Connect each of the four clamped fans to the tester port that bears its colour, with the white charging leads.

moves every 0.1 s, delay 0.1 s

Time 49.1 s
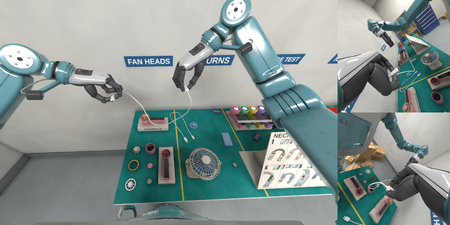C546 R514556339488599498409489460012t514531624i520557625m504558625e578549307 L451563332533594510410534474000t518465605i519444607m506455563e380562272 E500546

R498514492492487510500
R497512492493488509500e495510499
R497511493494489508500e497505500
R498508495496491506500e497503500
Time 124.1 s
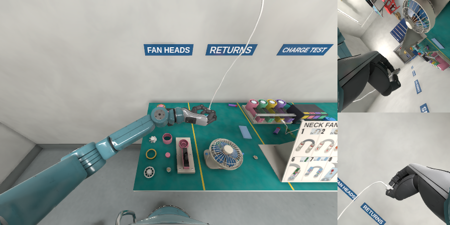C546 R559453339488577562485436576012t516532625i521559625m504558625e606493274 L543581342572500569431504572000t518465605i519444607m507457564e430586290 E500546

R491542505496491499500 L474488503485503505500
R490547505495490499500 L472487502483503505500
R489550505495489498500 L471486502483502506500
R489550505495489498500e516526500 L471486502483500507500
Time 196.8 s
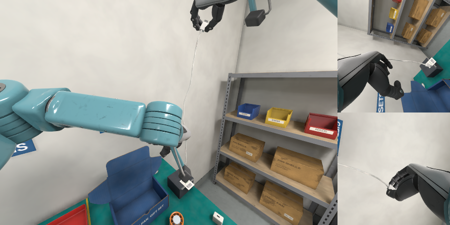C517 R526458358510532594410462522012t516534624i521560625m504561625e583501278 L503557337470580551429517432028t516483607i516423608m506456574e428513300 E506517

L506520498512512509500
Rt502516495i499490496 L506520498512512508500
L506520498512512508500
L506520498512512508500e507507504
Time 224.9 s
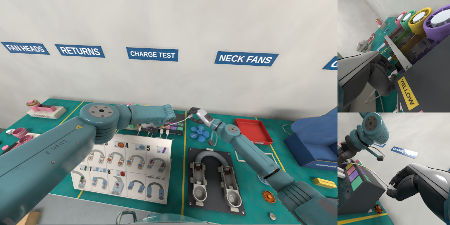C546 R531620364448565556456424548012t515534624i521561625m503560625e595599263 L470641351496600500599504489000t515463605i519444609m506455562e451562304 E500546

L502499505e507504497
hold
Rt499515495i500489496 L502499505500501500500
hold
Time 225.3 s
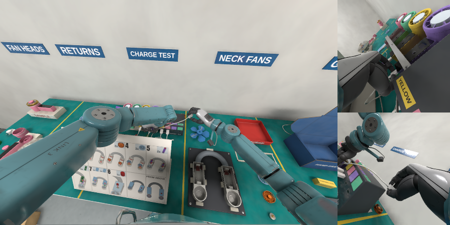C546 R531620364449565556456424548012t515534624i521561625m503561625e595599263 L470642351494600500599505489000t515463604i519444609m506455562e452564303 E500546

hold
hold
L503498505501500502500
L503498506501500504500
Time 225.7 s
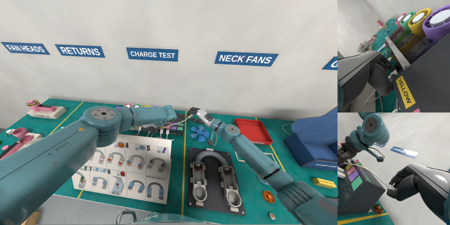C546 R531620364449565556456424548012t514534624i521560625m503561625e595599263 L471642351493600500599507489000t515463604i519444609m506455562e453564303 E500546

L504498506501501504500
L504498506501501503500e511506496
Rt502515495 L503499506500501502500
hold
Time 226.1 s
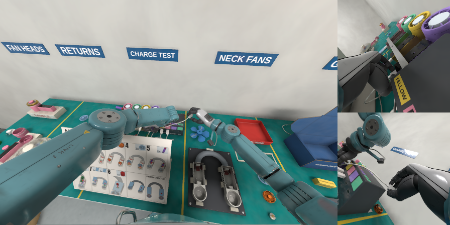C546 R531620364449565556456424548012t514534624i521560625m503561625e595599263 L471641351489599500599511489000t514463604i519443609m506455562e456566301 E500546

hold
hold
L502500503t506483491i504520486
L501500501t505486494i503517489
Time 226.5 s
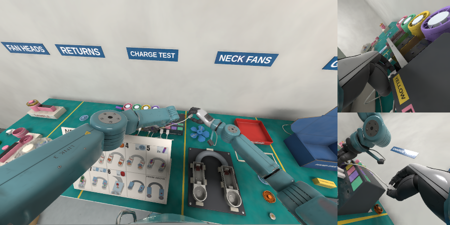C546 R531620364449565556456424548012t515534624i521560625m503561625e595599263 L471641351489599500599511489000t514463604i519443609m506455562e456566301 E500546

Lt505488495i503515490
Lt504490496i502514492
Lt504490496i502512492
L501500502t504491496i502512493
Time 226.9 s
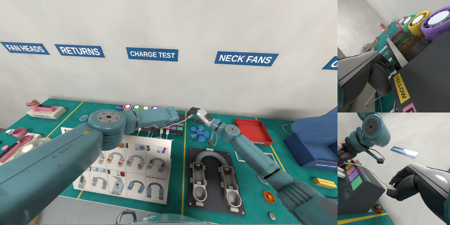C546 R531620364448565556456424548012t515534624i521560625m503561625e595599263 L470641351489599500599511489000t515464605i522444609m506455562e455566301 E500546

Lt503492497i499511493
Li497510494
Lt503492497
Lt503494497i502507495m500500502
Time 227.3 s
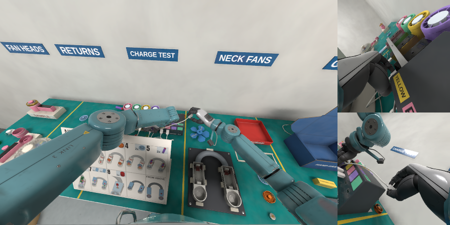C546 R531620364448565556456424548012t515534624i521560625m503561625e595599262 L471641351489599500599511489000t515465606i518444609m506455562e455566301 E500546

Lt503499499i501501497m500502507
Lt502503500i499495498m500500508
Lt502504501i499494499m500501510
Lt502504501i499495499
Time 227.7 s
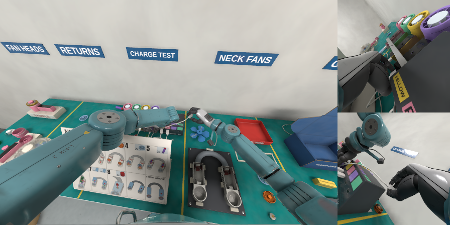C546 R531620364448565556456424548012t515534624i521560625m503561625e595599262 L471641351489599500599511489006t517468606i518438608m506456572e455566301 E500546

Lt501503501
Lt500501500i500499500
Li500501500
Lt500499500
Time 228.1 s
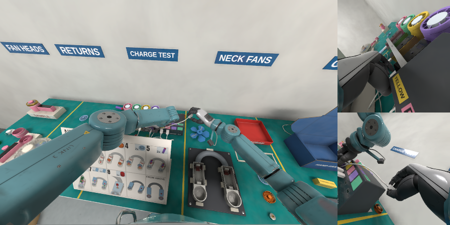C546 R531620364448565556456424548012t515534624i521560625m503561625e595599262 L471641351489599500599511488008t518469606i518437608m506457574e455566301 E500546

hold
hold
L500500495e494504500
L499501489e488507501
L499502488e487506500
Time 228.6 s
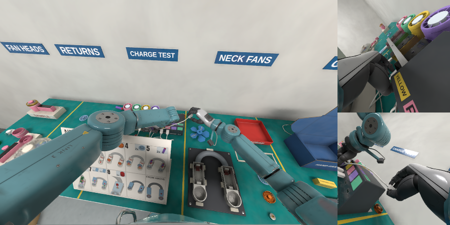C546 R531620364448565556456424548012t515534624i521560625m503561625e595599262 L471642348489599500599511488007t518469606i518437607m506457574e453567301 E500546

L500502489e491505500
L500501493
hold
hold
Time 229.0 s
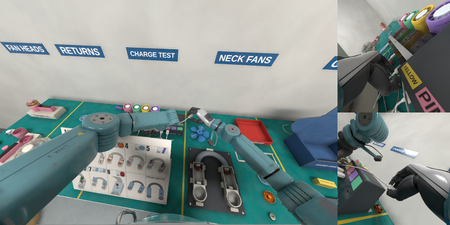C546 R531620364448565556456424548012t515534624i521560625m503561625e595599262 L471642346489599501599511488007t518469606i518437607m506457574e450568301 E500546

Rt502516495m501494498
Lt500499500i500501500
Lt500496500i501505500
hold
Lt500496500i501505500
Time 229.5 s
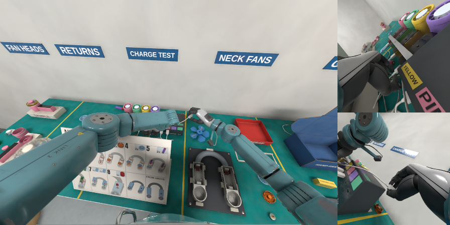C546 R531620364448565556456424548012t515534624i521560625m504561625e595599262 L471642346489599500599511488004t518467606i518440608m506457574e450568301 E500546

Li500505500
Li500505500
Lt499498500i500505500
Lt499500500i501505500
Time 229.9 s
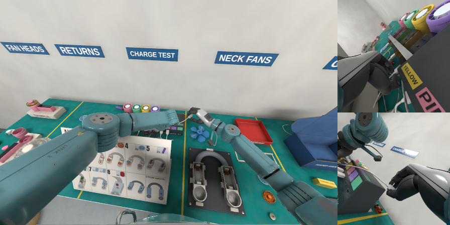C546 R531620364448565556456424548012t515534624i521560625m504561625e595599262 L471642346489599500599511488000t518464607i519445608m506457574e450568301 E500546

Lt500499498i500502498m500500499
Lt501494496i501506496m500500497
Lt501490495i502509494
L500500500m500500497
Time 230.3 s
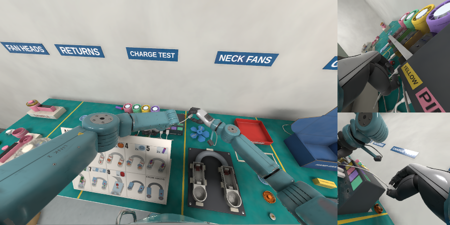C546 R531620364448565556456424548012t515534624i521560625m504561625e595599262 L471642346489599500599511488000t518463605i519447607m506457572e450568301 E500546

Lt501491496m500500497
Lm500500497
Li502509495m500500497
Lt501491496m500500497
L499500501m500500497
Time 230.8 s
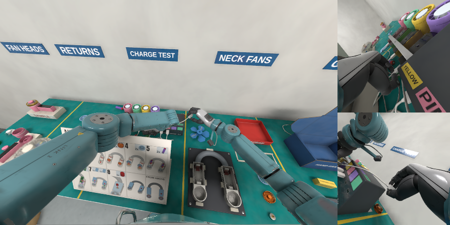C546 R531620364448565556456424548012t515534624i521560625m504561625e595599262 L471642346489599500599511489000t518462605i519448607m507456567e450568301 E500546

L498500502m500500497
Rt503516494
Lm500499497
Le499504499
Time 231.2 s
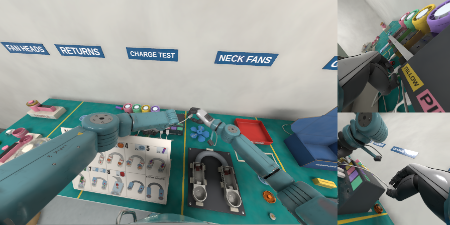C546 R531620364448565556456424548012t516534624i521560625m504560625e595599262 L470642346489599500599511489000t517462605i519448608m507456565e450568301 E500546

hold
hold
hold
Le503495502
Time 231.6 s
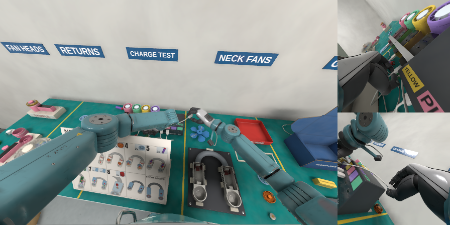C546 R531620364448565556456424548012t516534624i521560625m504560625e595599263 L470642346489599501599511489000t517461605i519448608m507455563e449569301 E500546

Le505488504
Le506483506
Le507483505
Le509483504
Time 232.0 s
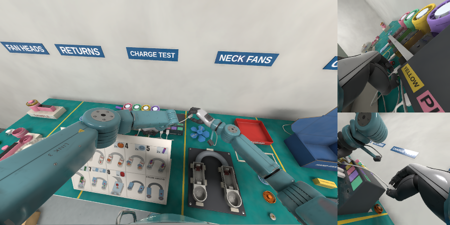C546 R531620364449565556456424548012t516534624i521560625m504560625e595599262 L470642346489599501599511488000t517461605i519448608m507455563e451563303 E500546

Le510483504
Le511483503
L500499501e510487502
hold
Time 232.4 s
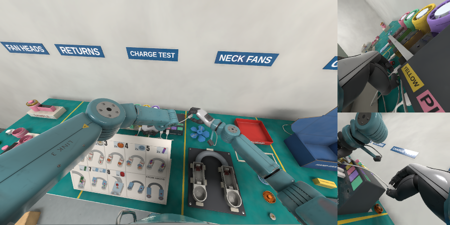C546 R531620364448565556456424548012t516534624i521560625m504560625e595599262 L470642346489599501599511488000t517461605i519448608m507455563e455557304 E500546

hold
Li502510494
Rt501516495 Lt502494497i502507495m500500501
Lt501500499i500500498m500501505
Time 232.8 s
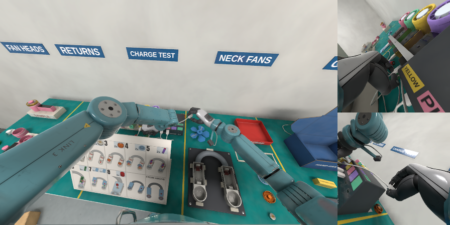C546 R531620364448565556456424548012t516534624i521560625m504560625e595599262 L470642346489599500599511489000t517461605i520448608m507455563e456557304 E500546

Lt500506503i498492500m500502508
Lt500508503i497490500m500500507
Lt500509503i498490500m500500506
Li499495500m500499504
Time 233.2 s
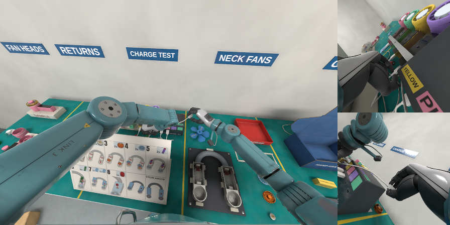C546 R531620364448565556456424548012t516534624i521560625m504560625e595599262 L470642346489599501599511489006t517468607i518438608m507456571e456557304 E500546

Lt500503499i499499500
Lt500499499
Li500501500
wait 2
L501500499
L502500498
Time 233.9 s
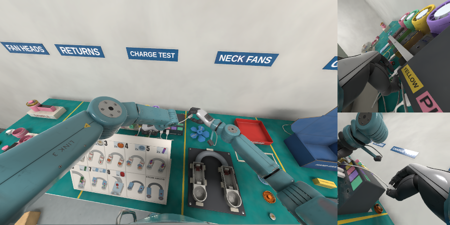C546 R531620364448565556456424548012t516534624i521560625m504560625e595599262 L470642346489599500599511488008t518469607i518437608m507456574e456557304 E500546

hold
hold
hold
Lt500496500i501505500
hold
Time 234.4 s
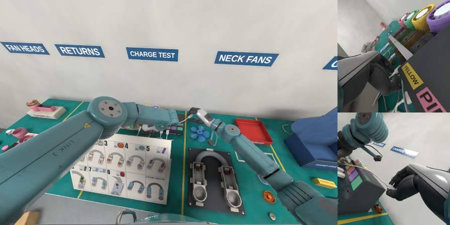C546 R531620364448565556456424548012t516534624i521560625m504560625e595599262 L471642346489599500599511488007t518469607i518438608m507456574e456557304 E500546

hold
Lt500497500i500503500
hold
hold
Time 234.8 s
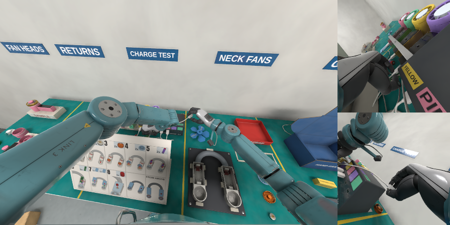C546 R531620364448565556456424548012t516534624i521560625m504560625e595599262 L471642346489599500599511488000t518464607i519443608m507456574e456557304 E500546

Lt500501500
Lt500499498i500504498
Lt500500499i500501500
Lt500498499i500502499
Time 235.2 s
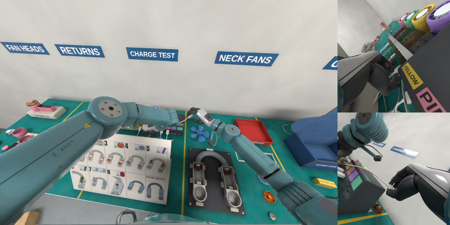C546 R531620364448565556456424548012t516534624i521560625m504560625e595599262 L471642346489599500599511488000t518464606i519445607m507456574e456557304 E500546

Lt501495498i501505498m500500498
Lt501493496i501507496m500500497
Lt501495498i501505498
Lm500500497
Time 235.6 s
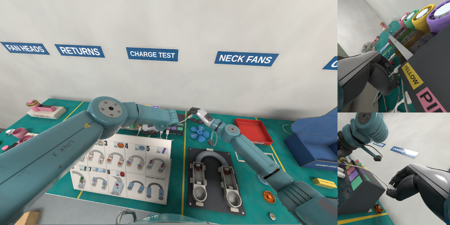C546 R531620364448565556456424548012t516534624i521560625m504560625e595599262 L471642346489599500599511488000t518462605i519447606m507456571e456557304 E500546

Lt500498499i500503499m500500497
L500500501t500498500i500502500m500500497
Rt500516494 L499501503t500499500i500501500m500500497e498506499
L499501504e498508499
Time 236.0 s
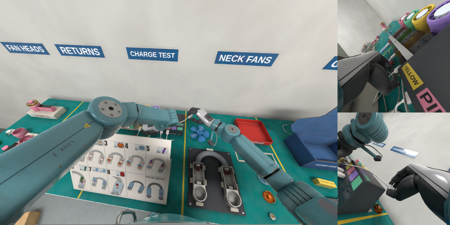C546 R531620364448565556456424548012t516534624i521560625m504560625e595599263 L471642346489599500599511489000t517462606i519446608m507456567e456557304 E500546

L499501506e500507498
Lm500500501e501505499
Lt501499500m499500502
L500499504m499500503
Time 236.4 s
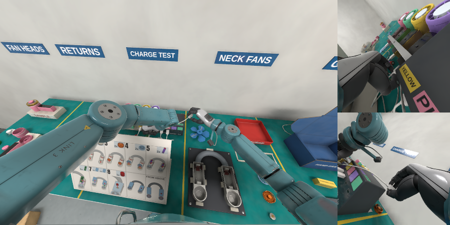C546 R531620364448565556456424548012t515534624i521560625m504560625e595599263 L470642347489599500599511488000t517462606i519445608m507456568e455559304 E500546

Lt501500500i500501499m500500503
hold
L500498505m500500502
L500496506m500500502
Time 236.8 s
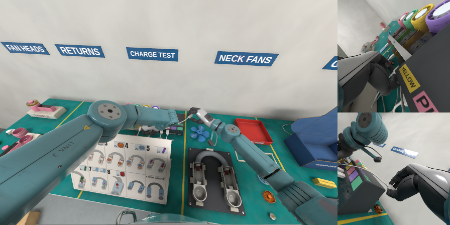C546 R531620364448565556456424548012t515534624i521560625m504560625e595599263 L470642347489599500599511488000t516463606i519444609m507456570e455559304 E500546

L500496506
L499497505
Li500502499
hold
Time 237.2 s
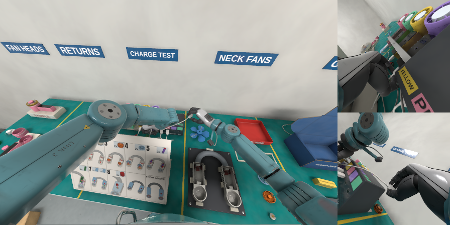C546 R531620364448565556456424548012t515534624i521560625m504560625e595599263 L471642348489599500599511488000t514466607i519444608m507456572e455559304 E500546

Lt504496498
Lt504491496i501506497m500500499e498503500
L497498504t505485492i502511493m500500498
L496498504t506479487i503516489m500500497
Li503517489m500500497
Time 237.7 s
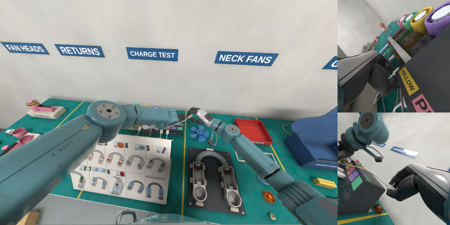C546 R531620364448565556456424548012t515534624i521560625m504560625e595599263 L470641348489599500599511488000t514463606i522446608m507456570e454559304 E500546

Lt506482490i500517489m500500497
Li502517489m500500497
Lm500500497
Lm500500497
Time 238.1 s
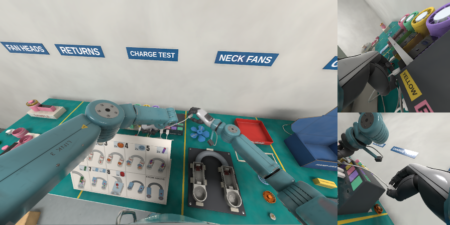C546 R531620364449565556456424548012t515534624i521560625m504560625e595599263 L469641348489599501599511488000t512462605i519446607m507456566e454559304 E500546

Rt502515495i499490497m500493497 L501500504
L501501506t506484491i503514491m500499498e503507497
L500502505i503514490
Li503515490
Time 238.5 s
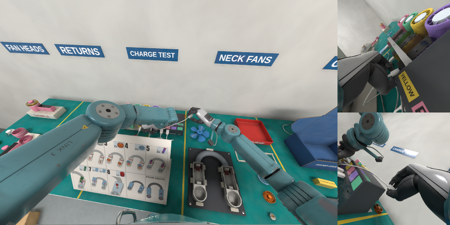C546 R531620364448565556456424548012t516533624i521560625m504560625e595599262 L469641350489599501599511488000t514458605i520450607m507455563e454561303 E500546

Li503514490
Lt507483489i504515488
Lt507482489i504516488
hold
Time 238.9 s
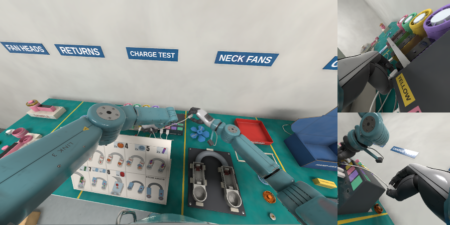C546 R531620364448565556456424548012t516533624i521560625m504560625e595599262 L469642350489599501599511488000t514458605i520451607m507455563e454561303 E500546

hold
Lt507482488i504516487
hold
hold
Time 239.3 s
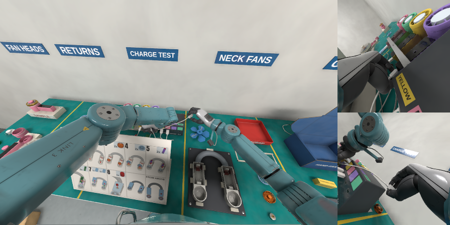C546 R531620364448565556456424548012t516533624i521560625m504560625e595599262 L469642350489599500599511488000t513458606i519451608m507455563e455561303 E500546

hold
hold
L500503495t506485491i503513490m500499499
L500506489t505489494i502509493m500499498e491507499
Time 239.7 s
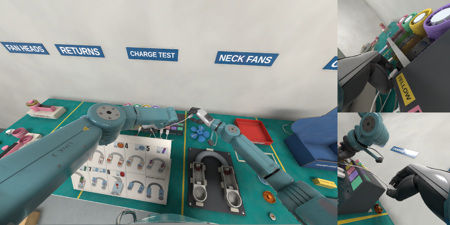C546 R531620364448565556456424548012t516533624i521560625m504560625e595599262 L470642349489599501599511488000t513458606i519451608m507455563e454561303 E500546

L499509489t505490495i502509494m500499499e491511498
L499509494t506488493i503510492e496510497
L500506497t506486492i503512491m500501501
Lt506487492i503511491
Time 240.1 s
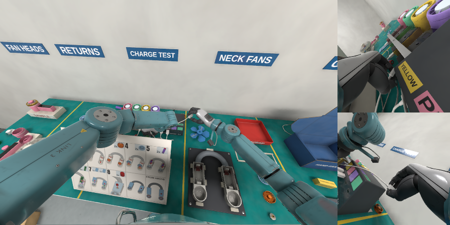C546 R531620364448565556456424548012t516533624i521560625m504560625e595599262 L469645346489599500599511489000t513458606i519451608m507454561e452565302 E500546

Rt500515495i500490496 Lt505491495i502508494
hold
hold
Lt505496497i501502496m500500502
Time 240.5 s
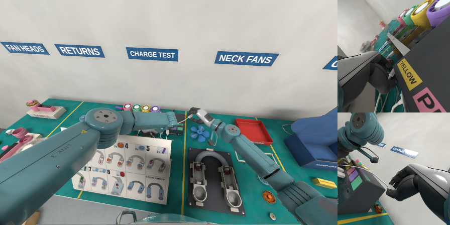C546 R531620364448565556456424548012t516533624i521560625m504560625e595599262 L469645346489599500599511488000t513458606i519451608m507455562e452565302 E500546

Lt504505501i499492499m500501505
Lt504512500i498485500m499501510
Lt503513501i498486501m500500506
Lm500500504
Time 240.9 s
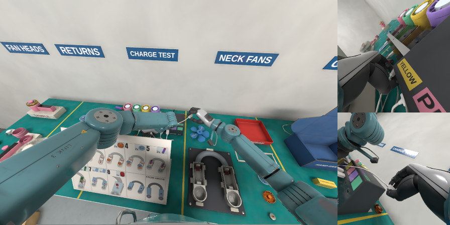C546 R531620364448565556456424548012t516533624i521560625m504560625e595599262 L469645346489599500599511488001t517465606i518441607m506457569e452565302 E500546

Lm500500502
Lm500500504
hold
Lm500500502
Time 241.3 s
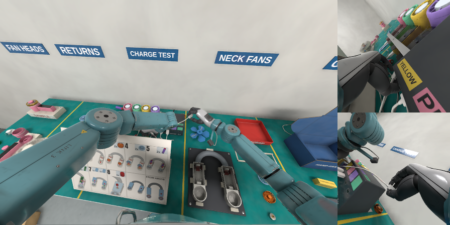C546 R531620364448565556456424548012t516533624i521560625m504560625e595599262 L469645346489599500599511488011t517471606i518435608m507456574e452565302 E500546

hold
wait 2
Le505491503
Le510484504
Le512483503
